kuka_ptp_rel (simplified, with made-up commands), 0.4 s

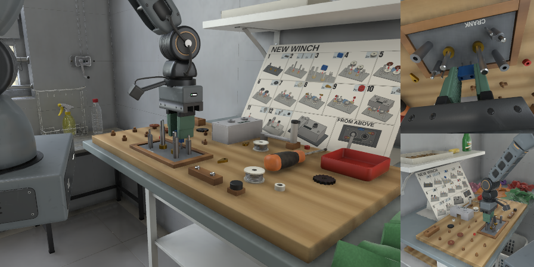R joints -7 17 126 0 37 -13, 414 46 65, 0 0 -100, -33 94 0, 25. Torso joints 449. Camera 234 -589 219, 33 92 -24, 94 -34 0

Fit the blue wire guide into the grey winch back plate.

PTP_REL {A1 -0.04, A2 1.30, A3 0.13, A4 0.01, A5 -1.44, A6 0.52}
GRIP(0.6)
